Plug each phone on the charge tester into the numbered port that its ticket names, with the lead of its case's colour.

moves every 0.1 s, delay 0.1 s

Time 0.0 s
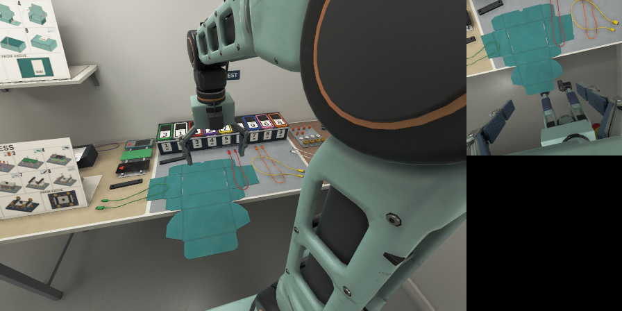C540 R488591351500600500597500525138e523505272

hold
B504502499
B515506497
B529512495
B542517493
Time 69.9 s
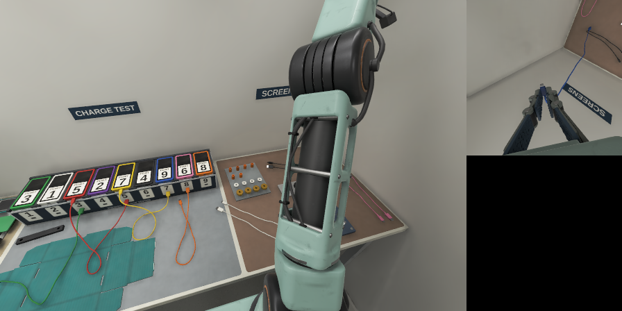C540 R594534434527568568453571448011e534523318

R498467498508500497500
R499467497507500497500
R499465494507500497500
R497462489507500497500
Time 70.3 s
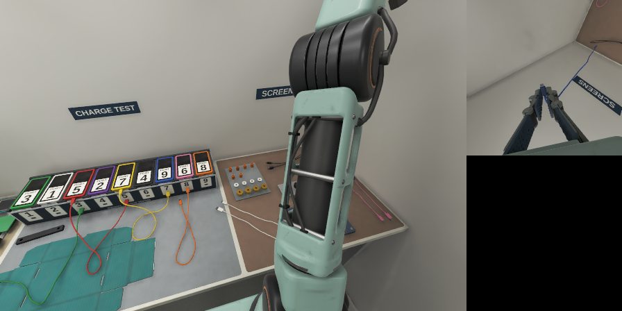C540 R593519433530559575457579456011e533519313

R495462486507500497500
R495463484506500497500
R495464483506500498500
R496473486505500498500
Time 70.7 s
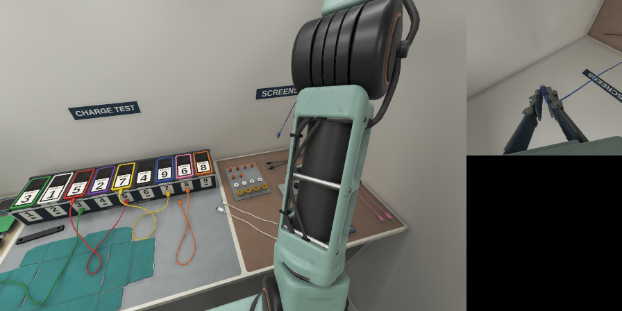C540 R592503427533549581460585464011e531515307

R497483491
R499492497501500499500
hold
hold
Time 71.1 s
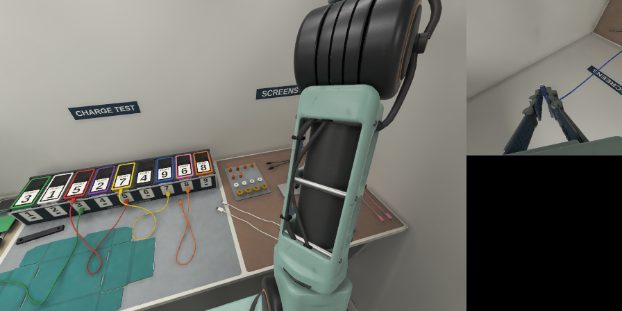C540 R590494423534545583462587468011e530513303

hold
hold
hold
hold
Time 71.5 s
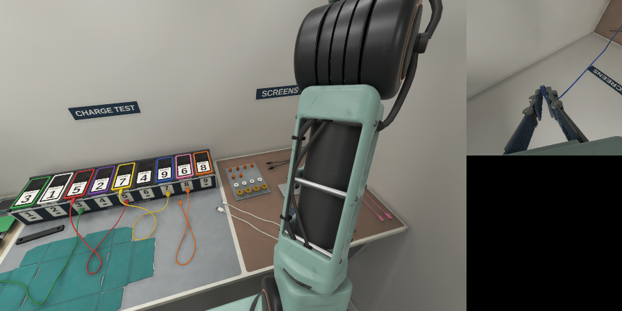C540 R590494423534545583462587468011e530513303

hold
hold
hold
hold
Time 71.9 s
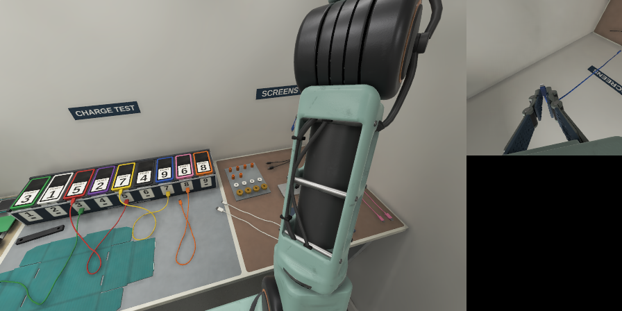C540 R590494423534545583462587468011e530513303

hold
hold
hold
hold
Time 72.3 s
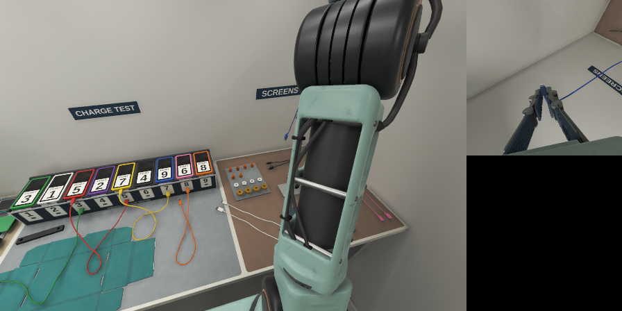C540 R590494423534545583462587468011e530513303

hold
hold
hold
hold
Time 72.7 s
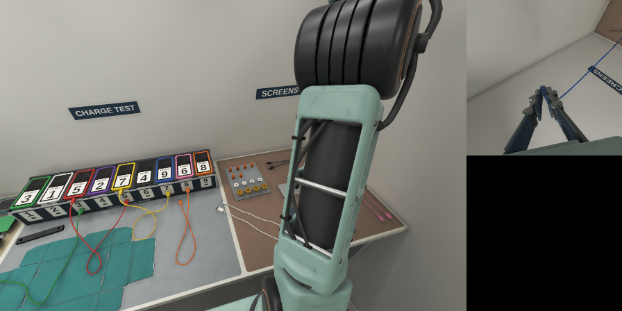C540 R590494423534545583462587468011e530513303

hold
hold
hold
hold
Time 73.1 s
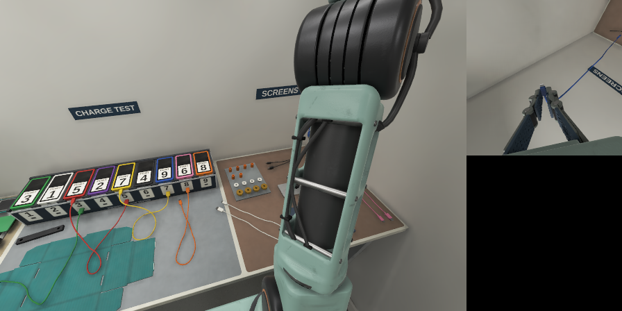C540 R590494423534545583462587468011e530513303

hold
hold
hold
hold
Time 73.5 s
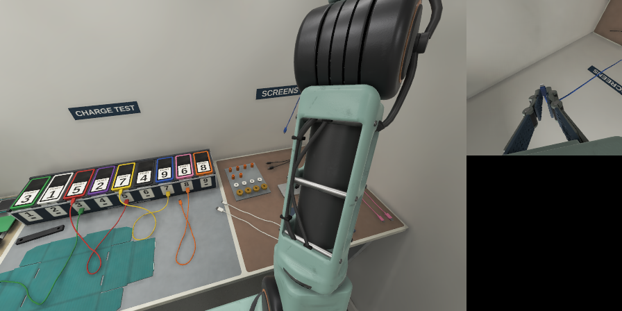C540 R590494423534545583462587468011e530513303

hold
hold
hold
hold
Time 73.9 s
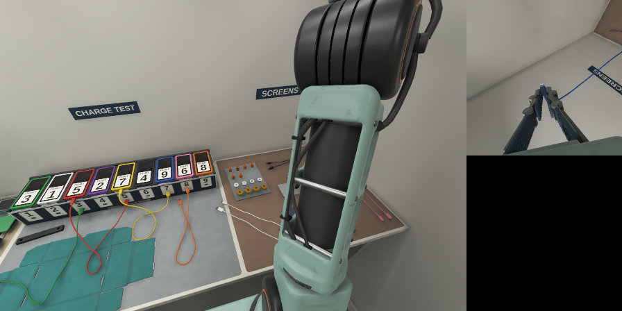C540 R590494423534545583462587468011e530513303

hold
hold
hold
hold
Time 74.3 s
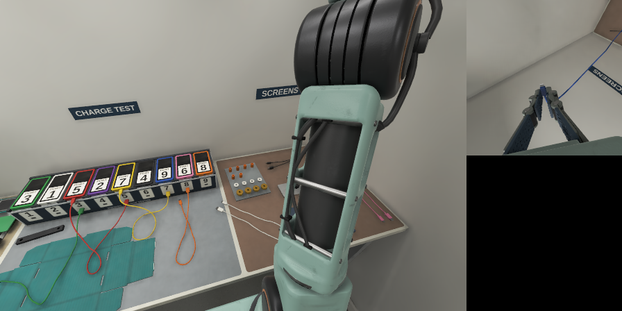C540 R590494423534545583462587468011e530513303

hold
hold
hold
hold
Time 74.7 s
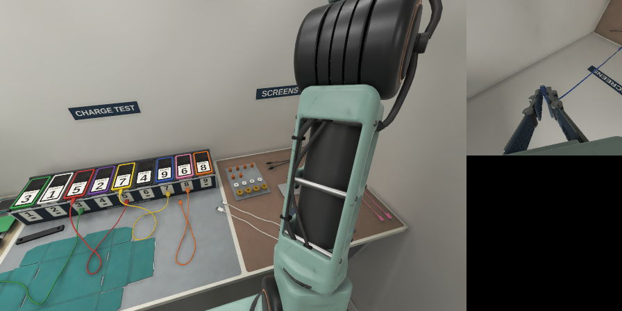C540 R590494423534545583462587468011e530513303

hold
hold
hold
hold
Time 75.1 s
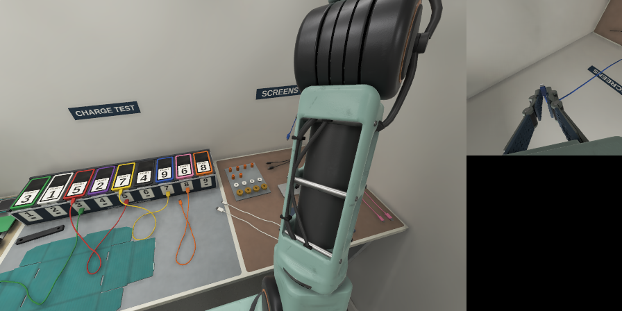C540 R590494423534545583462587468011e530513303

hold
hold
hold
hold
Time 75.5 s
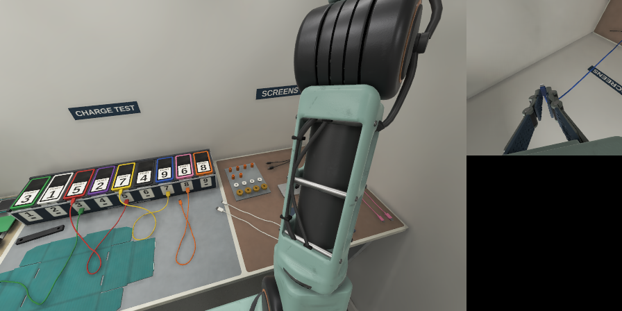C540 R590494423534545583462587468011e530513303

hold
hold
hold
hold
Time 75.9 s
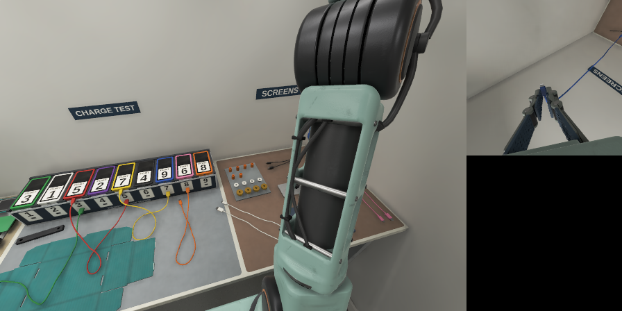C540 R590494423534545583462587468011e530513303

hold
hold
hold
R496500497498499498500
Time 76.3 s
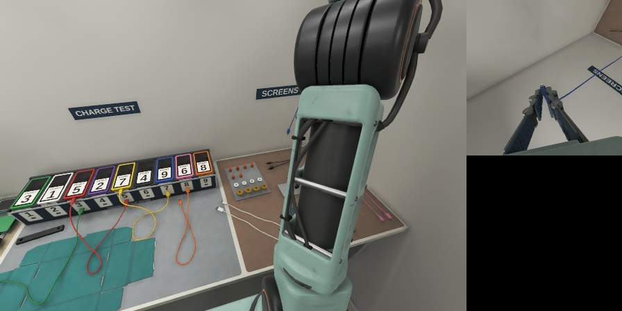C540 R590494423534545583462587468011e530513303

R492500493496496496500
R484500486492492492500
R478502480487488488500
R471501476485485485500
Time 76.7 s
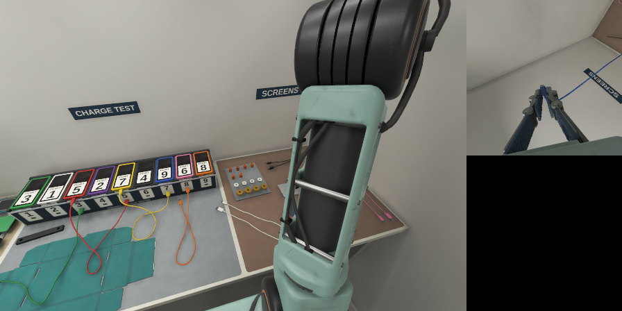C540 R587494420532548582471587461011e529512300

R468501474484483483500
R467502472484482483500
R467502472484480483500
R468502473485480484500
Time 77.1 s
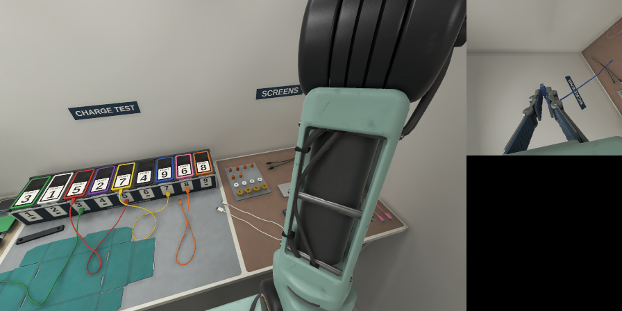C540 R574495409526558577504579439011e527509292

R468502473486479485500
R467502473486478485500
R468502472487478485500
R468503473488477485500
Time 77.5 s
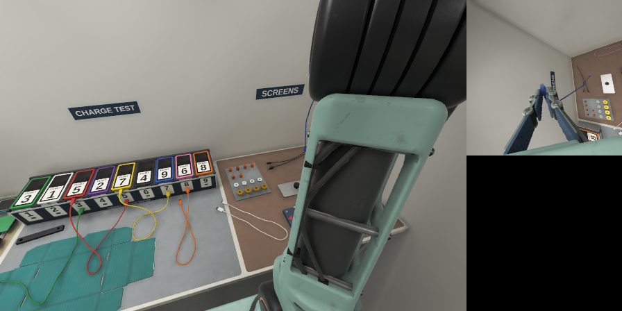C540 R560495397518569571543559432011e526507286

R467502473488476486500
R468502473489476486500
R468504474490475487500
R469509475488474488500
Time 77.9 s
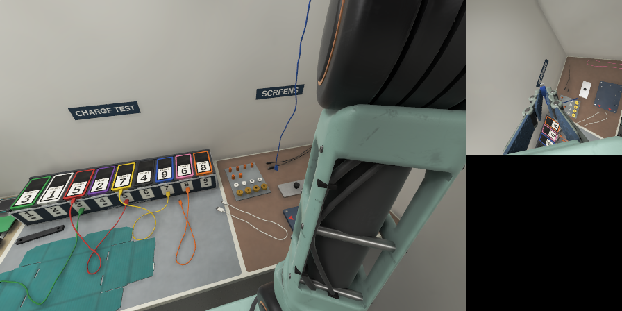C540 R546496385511576563576535445011e526506280

R473516478486474488500
R479529486484475488500
R486539492484476489500
R492545498484477491500
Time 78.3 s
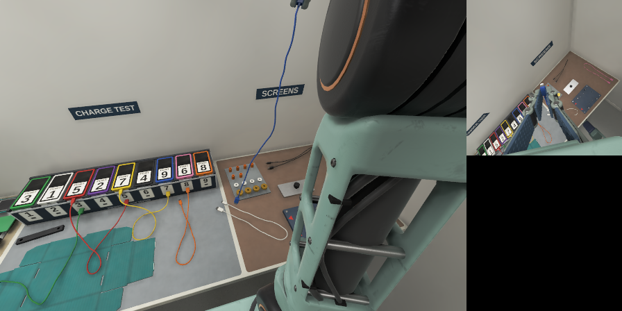C540 R534503375504586550596510475011e525506279

R494549500485479493500
R491552496485481495500
R485552489485483497500
R476550480486488499500
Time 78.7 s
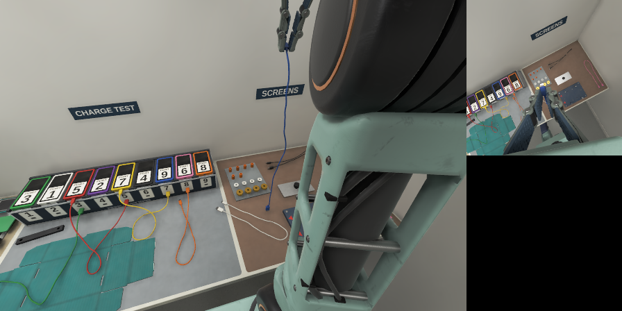C540 R531525374501595530600497506011e524506279

R468550473486493500500
R463549468485496500500
R461549468486496500500
R460549470491497500500
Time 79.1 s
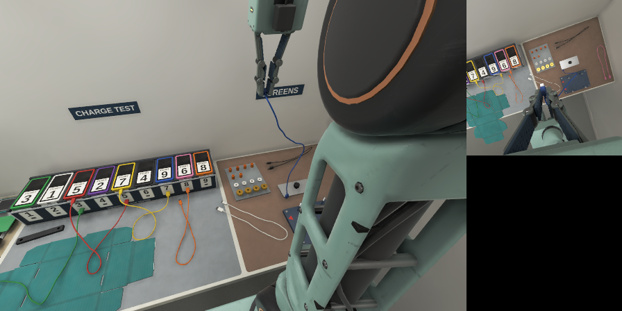C540 R518547364500600509598499520011e525505274

R459551471495497500500
R458550475
R456551480500499501500
R454552485500499501500
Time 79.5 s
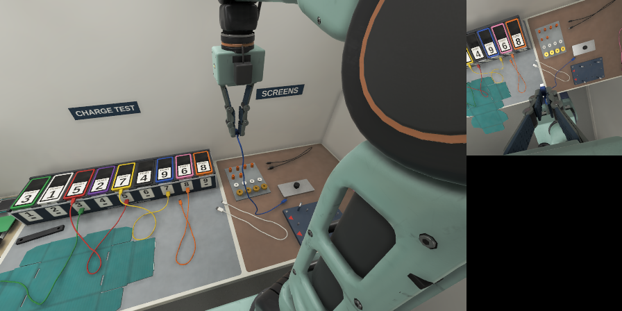C540 R500569351500600500597500524011e527504268

R452552489
R452550494
R453550498
R453549504
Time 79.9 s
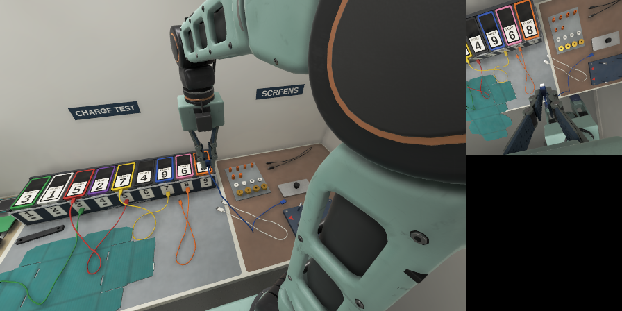C540 R480592346501600500597500525011e522505272

R453548510e463510529
R455545515
R455543519
R457542523
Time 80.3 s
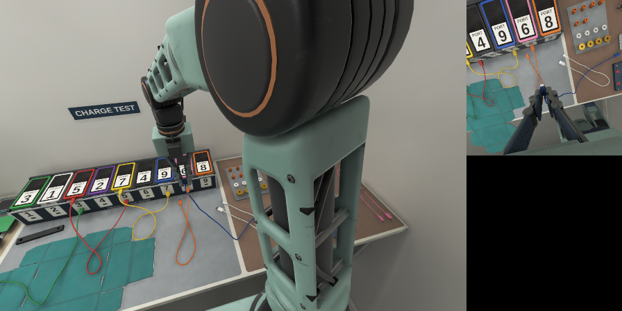C540 R459613349501600499597500525011e507509284

R458541525
R458540526
R460539527
R468535529
